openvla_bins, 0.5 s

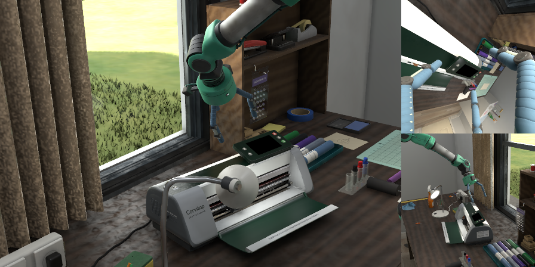R 91 -34 1773, 28 59 76, -55 -55 63, 128. Camera 911, -3 -93 -37

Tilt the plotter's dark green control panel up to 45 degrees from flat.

133 127 141 132 131 120 255
